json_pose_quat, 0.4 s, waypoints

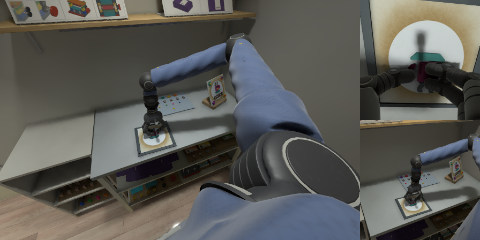R 666 -325 823, 1 4 -100, 38 93 4, 15, tips 0 -20 159, 15 18 160, -15 18 161. Camera 118 -62 1492, 54 -48 -69, -66 -75 0
{"arm": {"position": [0.666, -0.325, 0.823], "rotation": [0.000, 0.191, 0.981, 0.021], "gripper": 0.015, "thumb": [0.000, -0.020, 0.159], "index": [0.015, 0.018, 0.160], "middle": [-0.015, 0.018, 0.161]}}

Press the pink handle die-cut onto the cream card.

{"arm": {"position": [0.666, -0.325, 0.815], "rotation": [0.001, 0.192, 0.981, 0.022], "index": [0.015, 0.017, 0.160]}}
